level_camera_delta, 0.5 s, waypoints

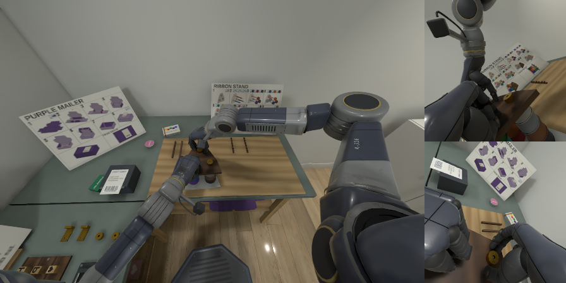R -55 479 397, 1 100 1, -83 1 55, 31, tips 15 24 124, 24 70 125, 7 70 125, -10 41 66, -22 40 58. L -54 488 316, 21 81 55, -29 59 -75, 0, tips 21 -44 80, 17 -51 125, 6 -44 75, -10 -40 66, -23 -38 59. Base. Camera 642, 0 73 68, 100 0 0

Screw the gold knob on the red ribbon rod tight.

R500499503500415500501t500500500i500500500m500500500r500500500l501499501 L499514502497500502500t500500500i501505498m500500500r500500500l500500500 B500500500
